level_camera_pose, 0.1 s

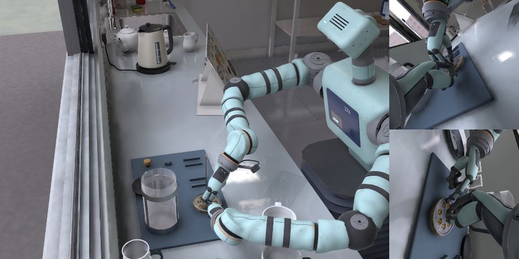R 22 851 993, -38 90 21, -47 1 -88, 4, tips 12 30 104, 20 46 105, 5 48 105. L 42 879 912, -6 94 33, 37 33 -87, 0, tips 28 -66 79, 24 -91 102, 5 -34 54. Base. Camera 889, -1 52 85, 100 2 0
R505713498462590521453501412004t500500500i500500500m500500500 L510720478494594533537533413000t500500500i500500500m500500500 B500500500

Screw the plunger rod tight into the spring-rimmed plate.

R505713498473589536420500440004t500499500i499501500 L510721478494595532537532413000t500499499i499507502
